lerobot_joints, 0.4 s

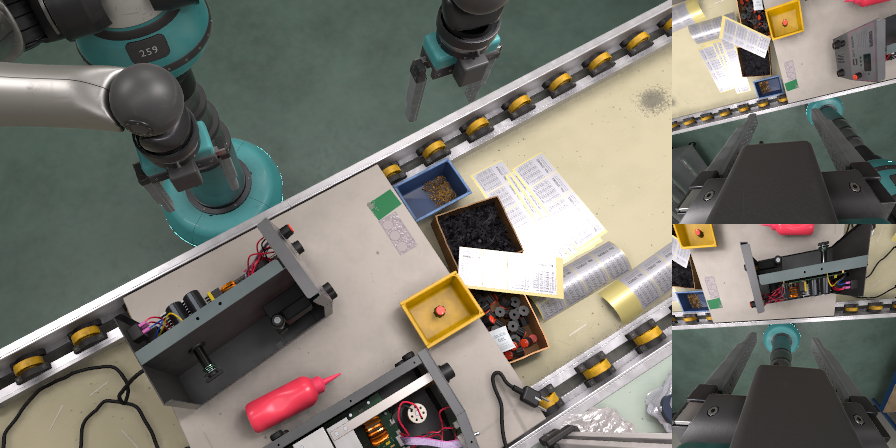R joints 127 11 -101 75 -55 97 -118, 400 15 478, 0 0 -100, 0 -100 0, 80. L joints -28 135 34 68 127 -101 6, 405 369 509, 0 0 -100, 0 -100 0, 80. Torso joints 261. Camera 748 79 1179, -32 12 -94, 36 93 0
{"right_j1.pos": 126.7, "right_j2.pos": 11.2, "right_j3.pos": -100.9, "right_j4.pos": 74.8, "right_j5.pos": -54.6, "right_j6.pos": 96.7, "right_j7.pos": -117.8, "right_grip.pos": 100, "left_j1.pos": -28.3, "left_j2.pos": 135.0, "left_j3.pos": 34.1, "left_j4.pos": 68.1, "left_j5.pos": 127.2, "left_j6.pos": -101.0, "left_j7.pos": 6.1, "left_grip.pos": 100, "t1.pos": 261.5}

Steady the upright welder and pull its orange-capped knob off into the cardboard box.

{"right_j1.pos": 126.7, "right_j2.pos": 11.2, "right_j3.pos": -101.0, "right_j4.pos": 75.0, "right_j5.pos": -54.5, "right_j6.pos": 96.5, "right_j7.pos": -117.8, "right_grip.pos": 100, "left_j1.pos": -28.3, "left_j2.pos": 134.9, "left_j3.pos": 34.1, "left_j4.pos": 68.2, "left_j5.pos": 127.2, "left_j6.pos": -100.9, "left_j7.pos": 6.1, "left_grip.pos": 100, "t1.pos": 218.3}
